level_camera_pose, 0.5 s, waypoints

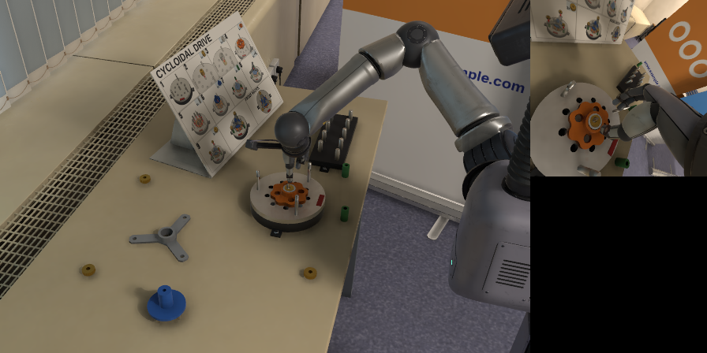R 60 799 1055, -2 100 1, 25 0 97, 40, tips 12 13 105, 20 65 106, 5 65 105, -8 34 52. Base. Camera 903, 0 61 79, 100 0 0
R515700514498600501525500597040t500500500i500500500m500500500r500500500 B500500500

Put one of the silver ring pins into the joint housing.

R532696536500600501565500576024t500507500i500491500m500493500r500500503
